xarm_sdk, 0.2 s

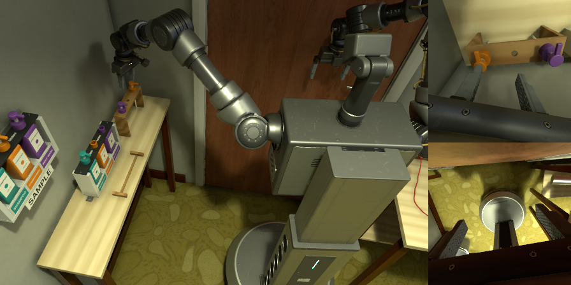R 452 -69 290, 0 0 -100, 0 -100 0, 110. L 471 737 205, 5 12 -99, -88 47 1, 54. Base. Camera -594 379 1107, 64 -1 -77, 2 -100 3
right.set_servo_cartesian([452.1, -69.1, 290.1, 180.0, 0.0, 0.0])
right.set_gripper_position(850)
left.set_servo_cartesian([471.3, 736.8, 204.9, 179.4, 7.7, -118.2])
left.set_gripper_position(414)
base.move(0.0, 0.0, 0.0)

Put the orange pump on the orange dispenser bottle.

right.set_servo_cartesian([452.3, -69.1, 290.1, 180.0, 0.0, 0.0])
left.set_servo_cartesian([502.9, 730.9, 196.7, 180.0, 8.4, -131.1])
base.move(-0.2, 0.0, 0.0)
